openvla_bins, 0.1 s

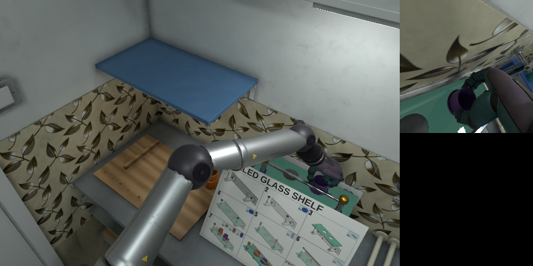R 388 157 1002, 0 74 68, 100 2 -1, 41, tips 15 18 124, 23 74 126, 6 75 126, -10 43 56, -22 41 51. Base. Camera 1834, 0 -74 -68

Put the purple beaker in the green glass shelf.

128 129 129 128 128 128 70 128 128 128 128 128 128 128 128 128 128 128 128 128 128 128 128 128 128
